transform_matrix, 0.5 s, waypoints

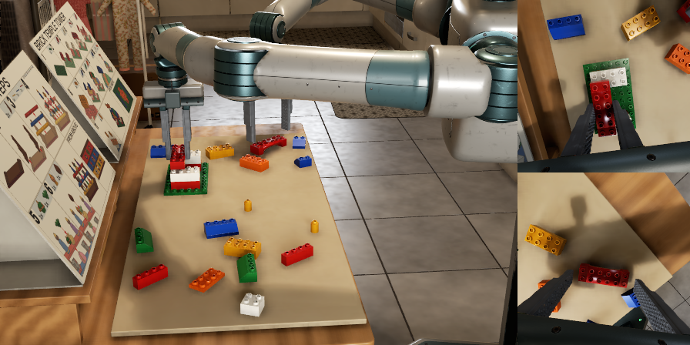R 530 -245 61, 0 0 -100, -64 -77 0, 108. L 707 -34 80, 0 0 -100, -98 -19 1, 30. Base. Camera 289 1445 711, 14 -90 -41, -99 -15 -2
right matrix: 0.772 -0.635 0.000 0.530 -0.635 -0.772 0.000 -0.245 0.000 0.000 -1.000 0.061; gripper: 0.108
left matrix: 0.193 -0.981 -0.005 0.707 -0.981 -0.193 -0.005 -0.034 0.004 0.006 -1.000 0.080; gripper: 0.030
base: 0.000 0.000 0.000

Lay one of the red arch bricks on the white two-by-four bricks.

right matrix: 0.780 -0.625 0.000 0.529 -0.625 -0.780 -0.002 -0.244 0.001 0.002 -1.000 0.060
left matrix: 0.192 -0.981 -0.001 0.707 -0.981 -0.192 -0.006 -0.034 0.006 0.002 -1.000 0.068; gripper: 0.015
base: 0.000 0.001 -0.001
